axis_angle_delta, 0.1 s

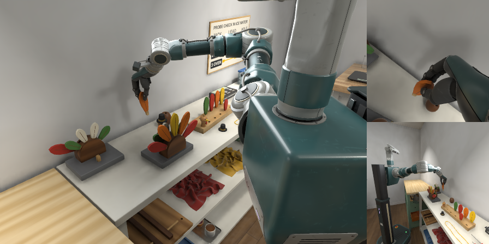R 385 -600 209, -4 -5 -100, 77 -64 0, 4, tips 15 37 124, 24 56 125, 7 56 125, -10 42 56, -22 41 51. Base. Camera 244 363 619, -2 -88 -48, -100 2 0

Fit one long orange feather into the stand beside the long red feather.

position: 5.2 3.2 2.2; rotation: -0.82 0.56 -0.14 3.6; gripper: 0.0; thumb: 0.1 1.1 -0.3; index: -0.1 -0.6 -0.2; middle: -0.1 -0.5 -0.2; ring: 0.0 0.0 0.0; little: 0.1 -0.1 0.1
base: 0.0 0.0 0.0
